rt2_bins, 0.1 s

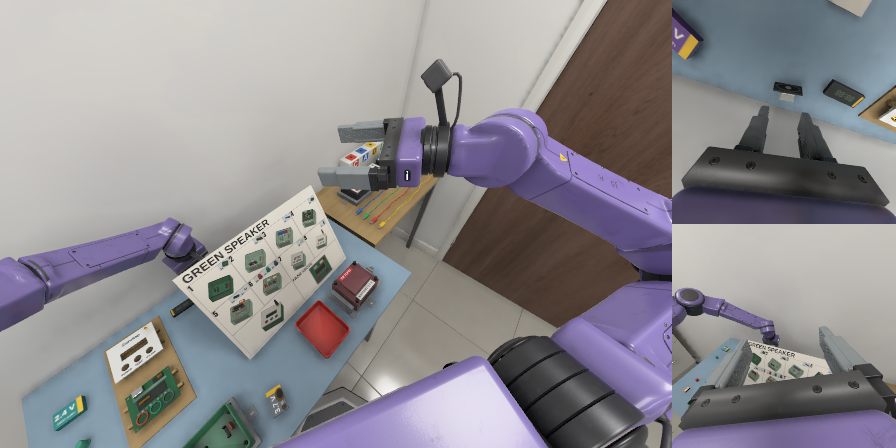R 419 -131 512, 59 78 -21, 81 -57 14, 94. L 617 273 74, 20 17 -97, -64 77 0, 42. Base. Head -19 48. Camera 125 -26 696, 63 -22 -74, -33 -95 0

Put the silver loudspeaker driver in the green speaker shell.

0 128 128 128 128 128 128 0 128 129 124 128 128 128 141 128 128 128 128 128
